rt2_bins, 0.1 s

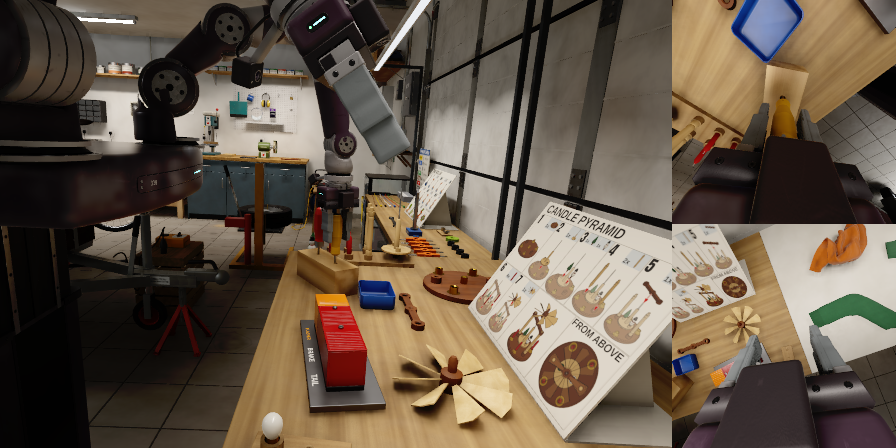R 439 -260 380, 56 -11 -82, -18 -98 0, 70. L 404 330 141, 1 0 -100, -84 -54 -1, 42. Base. Camera 388 -634 386, 1 98 -22, 100 0 5

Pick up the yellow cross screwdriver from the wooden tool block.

0 128 128 128 128 128 128 65 128 128 126 128 128 128 142 128 128 128
